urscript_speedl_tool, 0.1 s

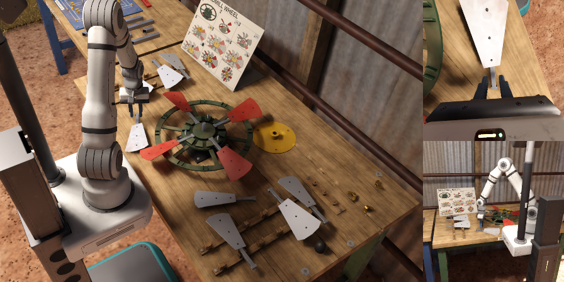R -279 1147 1219, -5 100 0, -99 -5 -11, 24. Base. Camera 1202, 2 73 68, 100 -2 0

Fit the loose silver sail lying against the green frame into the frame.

speedl(in_tool([-0.003, 0.001, 0.022, 0.00, 0.00, 0.00]), a=5)
rq_move(198)
set_base([0.000, 0.000, 0.00])
